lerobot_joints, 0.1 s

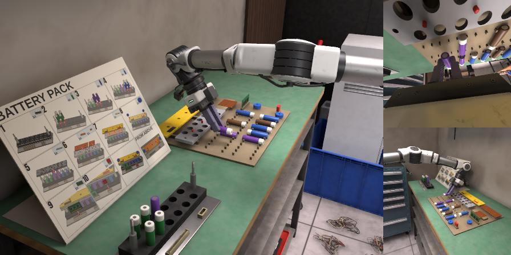R joints -20 97 113 51 57 109 -23, 793 -27 62, -56 6 -83, -10 -100 0, 17. Torso joints 622. Base. Camera 503 918 557, 33 -83 -45, -93 -37 0
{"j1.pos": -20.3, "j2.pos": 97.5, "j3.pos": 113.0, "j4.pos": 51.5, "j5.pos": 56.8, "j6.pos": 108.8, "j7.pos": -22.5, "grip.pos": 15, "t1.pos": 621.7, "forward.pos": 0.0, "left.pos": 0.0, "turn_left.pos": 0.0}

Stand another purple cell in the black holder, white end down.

{"j1.pos": -24.3, "j2.pos": 101.0, "j3.pos": 112.7, "j4.pos": 57.3, "j5.pos": 58.3, "j6.pos": 105.6, "j7.pos": -24.7, "grip.pos": 8, "t1.pos": 621.7, "forward.pos": 0.0, "left.pos": 0.0, "turn_left.pos": 0.0}
